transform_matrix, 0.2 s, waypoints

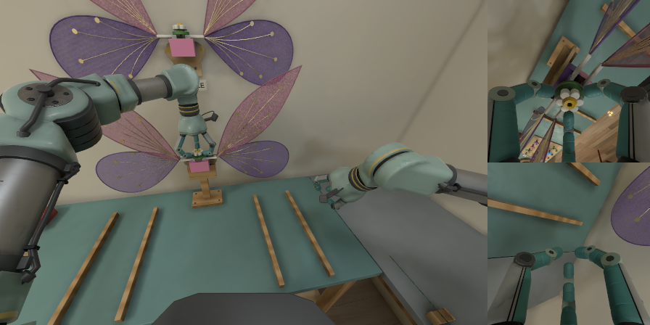R 496 -266 217, 56 9 -82, 83 -4 56, 23, tips 0 -19 146, 17 10 146, -16 9 146. L 624 167 284, 1 0 -100, -28 -96 0, 47, tips 0 32 132, 27 -16 132, -27 -16 132. Base. Head 0 34. Camera 115 -1 597, 82 0 -57, 0 -100 0
right matrix: -0.018 0.829 0.558 0.496 0.995 -0.041 0.093 -0.266 0.100 0.557 -0.824 0.217; gripper: 0.023; thumb: 0.000 -0.019 0.146; index: 0.017 0.010 0.146; middle: -0.016 0.009 0.146
left matrix: 0.960 -0.281 0.015 0.624 -0.281 -0.960 0.001 0.167 0.014 -0.005 -1.000 0.284; gripper: 0.047; thumb: 0.000 0.032 0.132; index: 0.027 -0.016 0.132; middle: -0.027 -0.016 0.132
base: 0.000 0.000 0.000
head: -0.001 0.602

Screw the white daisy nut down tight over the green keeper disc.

right matrix: -0.018 0.830 0.558 0.496 0.995 -0.041 0.092 -0.266 0.099 0.556 -0.825 0.217; thumb: 0.000 -0.020 0.146; index: 0.018 0.011 0.146; middle: -0.017 0.010 0.146
left matrix: 0.962 -0.274 0.013 0.624 -0.274 -0.962 0.002 0.167 0.012 -0.006 -1.000 0.285; index: 0.027 -0.016 0.133
